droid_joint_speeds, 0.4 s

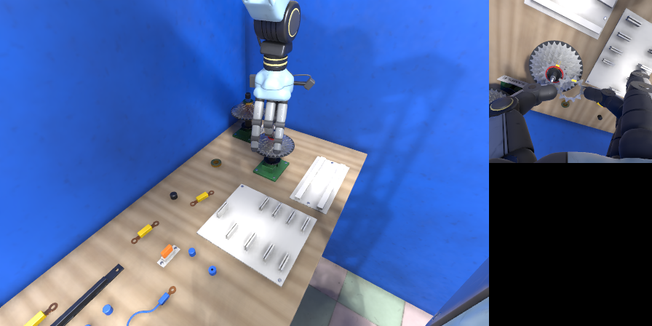R joints -24 71 -44 104 -104 -42 -20, 673 -109 194, -2 -1 -100, -70 71 1, 43, tips 0 -34 158, 30 107 171, 0 32 161, -30 104 172. Torso joints 856. Camera 184 282 597, 64 -39 -66, -53 -85 -1

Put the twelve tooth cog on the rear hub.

[0.14, 0.18, 0.03, -0.22, 0.05, -0.01, 0.15, 0.82, 0.000, 0.000, 0.000, 0.000, 0.000, 0.000, 0.000, 0.000, 0.000, 0.000, 0.000, 0.000, 0.000]
